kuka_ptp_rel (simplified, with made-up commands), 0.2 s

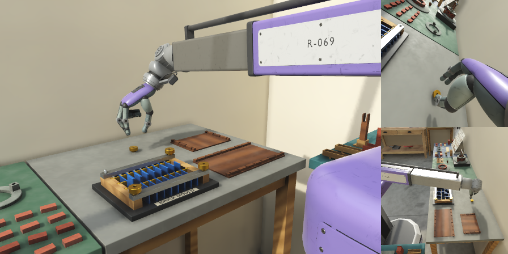R joints 0 85 292 37 -80 -85, 823 109 71, -1 0 -100, 17 99 0, 35, tips 15 23 122, 24 73 123, 6 72 123, -8 31 79, -18 32 70. Torso joints 697. Base. Camera -57 437 337, 83 -49 -27, -51 -86 -1

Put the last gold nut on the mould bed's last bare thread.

PTP_REL {A1 -0.16, A2 -1.05, A3 18.4, A4 -0.07, A5 -0.35, A6 -1.54}
GRIP(35.0)
